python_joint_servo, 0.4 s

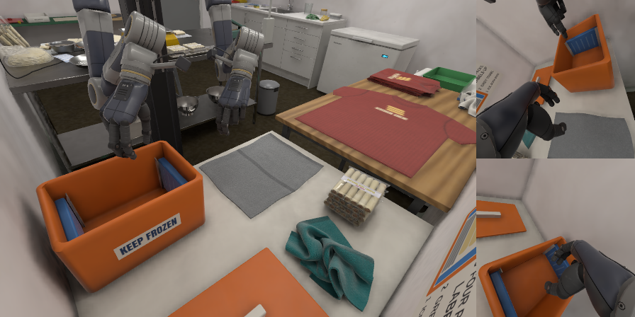R joints 23 26 -29 105 -22 -109 54, 480 -298 276, 1 -1 -100, 52 -86 1, 44, tips 15 17 124, 24 76 125, 6 76 125, -10 40 66, -21 39 59. L joints -14 27 -10 91 25 -84 -30, 478 -36 236, 1 -1 -100, -52 85 -2, 44, tips 15 -17 124, 23 -76 125, 6 -76 125, -10 -40 66, -21 -39 59. Torso joints 746. Base. Camera 948 -420 597, -58 53 -62, 65 76 5
right.servo_j([0.397, 0.449, -0.507, 1.829, -0.391, -1.895, 0.938])
right.gripper.move(0.044)
right.move_thumb(0.015, 0.017, 0.124)
right.move_index(0.024, 0.076, 0.125)
right.move_middle(0.006, 0.076, 0.125)
right.move_ring(-0.010, 0.040, 0.066)
right.move_little(-0.021, 0.039, 0.059)
left.servo_j([-0.239, 0.463, -0.183, 1.584, 0.438, -1.465, -0.517])
left.gripper.move(0.044)
left.move_thumb(0.015, -0.017, 0.124)
left.move_index(0.023, -0.076, 0.125)
left.move_middle(0.006, -0.076, 0.125)
left.move_ring(-0.010, -0.040, 0.066)
left.move_little(-0.021, -0.039, 0.059)
torso.move(0.746)
base.move(0.000, 0.000, 0.000)

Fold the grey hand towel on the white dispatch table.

right.servo_j([0.245, 0.432, -0.585, 1.846, -0.355, -1.865, 0.929])
right.move_little(-0.021, 0.039, 0.060)
left.servo_j([-0.113, 0.271, -0.107, 1.664, 0.350, -1.352, -0.507])
left.move_thumb(0.015, -0.018, 0.124)
